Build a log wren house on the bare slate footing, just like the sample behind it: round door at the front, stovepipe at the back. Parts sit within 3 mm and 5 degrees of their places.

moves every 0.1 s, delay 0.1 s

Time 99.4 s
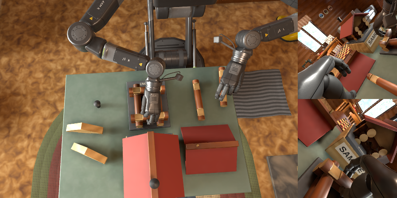C569 R507747329476595481509483402028t515524624i524568626m506568626r490542556l478542551e443696393 L578725346493594467543533584042t514482624i524425625m506425626r490460566l479461560e666681411

Rt500493500i500507500m500508500r500500503l500499503
Rt500494500m500506500r500499503
Rt500496500r500498507l501498506
Rr500500504l500499503
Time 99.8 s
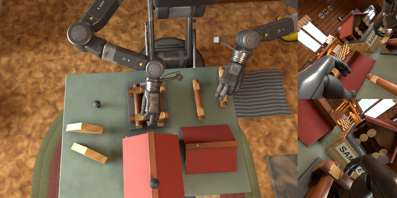C569 R507747329476595482509483402041t515519624i524575626m506575626r490542559l478541554e443696393 L578725346493594467543533584042t514482624i524425625m506425626r490460566l479461560e666681411

Rr500499503l500500503
Rr500500502l500500502
R500493501 L500499498
R501483502r500500502 L501499493
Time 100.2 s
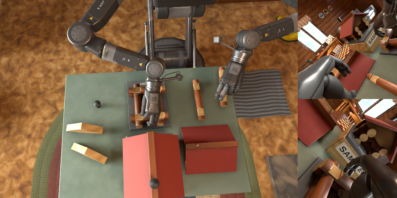C569 R507747329476595482509483402042t515518624i524575626m506575626r490541563l478540558e443696393 L578725346493594467543533584042t514482624i524425625m506425626r490460566l479461560e666681411

R506476504500497500500r500500502l501500501 L501499487500499500500
R513478508500491501500 L501498482
R518485511500485501500e498490499 L502499478500499500500
R521493512500482501500r500500501l500499501 L503499475499498500500
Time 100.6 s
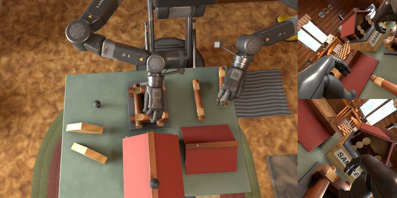C569 R511739331477595479518483403042t515518624i524575626m506575626r490541565l479540559e443694392 L579725340493594467543533584042t514482624i524425625m506425626r490460566l479461560e665681409

R522499513500481501500 L502498475
R522501513500481501500 L502498478500499500500e491496491
R522501513500481501500 L502498483500499500500e493495493
R522501512500481501500 L501499488
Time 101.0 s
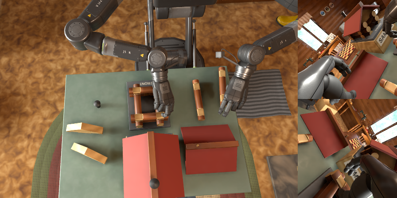C569 R520738335482595474544484412042t515518624i524575626m506575626r490541566l479539560e442692392 L580725329494594467541533585042t514482624i524425625m506425626r490460566l479461560e662680406

R522502513500481500500 L501499492
R522502513500481500500
R522501512500481501500
R523501512500481501500
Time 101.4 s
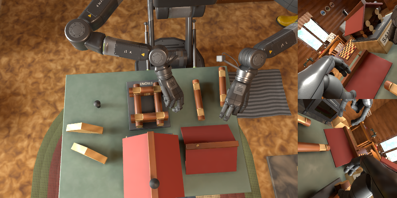C569 R530739340489595470567485427042t515518624i524575626m506575626r490541566l479539560e442692392 L580725326494594466541533585042t514482624i524425625m506425626r490460566l479461560e660679404

R522501512500481501500e505494495
R521501512500481501500
R522501512500481501500
R522501512500481501500
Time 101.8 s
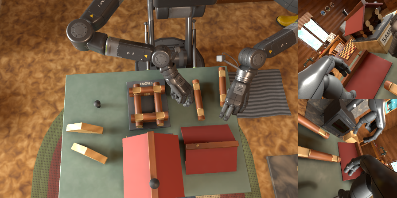C569 R540740345495594467585486449042t515518624i524575626m506575626r490541566l479539560e444690390 L580725326494594466541533585042t514482624i524425625m506425626r490460566l479461560e660680404

R522501512500481500500
R522501512500481500500
R522502513500481501500
R521502512500481501500
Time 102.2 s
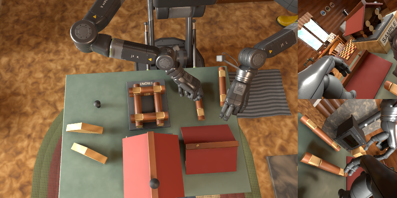C569 R550741350504594467596487475042t515518624i524575626m506575626r490541566l479539560e448688387 L580725326494594466541533585042t514482624i524425625m506425626r490460566l479461560e660680404

R521504511500482501500e517488490
R520506510500483501500e516492491
R516510509500486501500e514499493
R510515506501491500500e509506496
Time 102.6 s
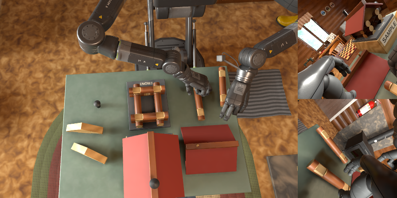C569 R559744354510594469599489500042t515518624i524575626m506575626r490541566l479539560e455684383 L580725326494594466541533585042t514482624i524425625m506425626r490460566l479461560e660679405

R504514503e506505498
R501507502500499500500e502503499
L499499501
hold
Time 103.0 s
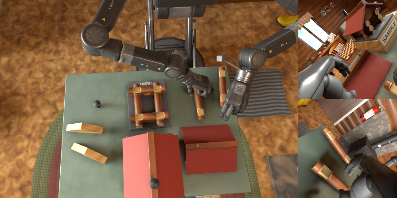C569 R561749355512595470599490506042t515518624i524575626m506575626r490541566l479539560e458686382 L580725326494594466541533585042t514482624i524425625m506425626r490460566l479461560e660679405

hold
R500506499
R501513497
R502517496
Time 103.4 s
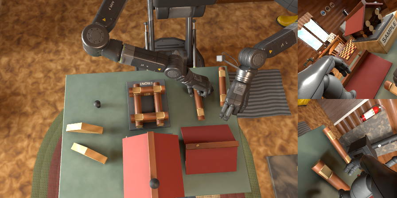C569 R561750354511595470599490506042t515518624i524575626m506575626r490541566l479539560e458686382 L580725326494594466541533585042t514482624i524425625m506425626r490460566l479461560e660680404

R502517495
R501515496
R500510497
R500505499
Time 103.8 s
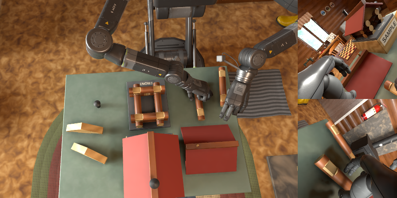C569 R562757352511595470599490506042t515518624i524575626m506575626r490541566l479539560e460691381 L580725326494594466541533585042t514482624i524425625m506425626r490460566l479461560e660680404

R500501500
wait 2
Rt500503500i500497500m500496500
Rt500505500i500495500m500494500
Rt500505500i500494500
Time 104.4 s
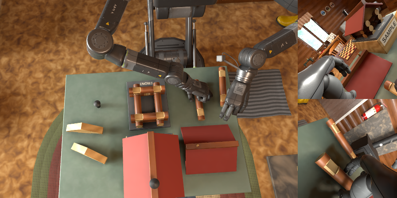C569 R562758352512595470599490506041t515518624i524575626m506574626r490541566l479539560e461692381 L580725326494594466541533585042t514482624i524425625m506425626r490460566l479461560e660680404

Rt500505500i500494500m500494500
Rt500504500i500494500m500494500
Rt500504500i500494500m500494500
Rt499500500i500494500m500499500
